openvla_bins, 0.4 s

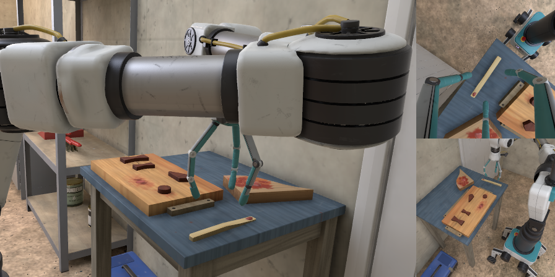R 36 110 735, -7 98 21, -68 -20 70, 93, tips 0 -45 200, 51 30 200, -47 28 200. Camera 350, 6 -97 -22

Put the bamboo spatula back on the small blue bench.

129 99 121 128 128 128 177 128 120 128 133 131 128 123 131 128
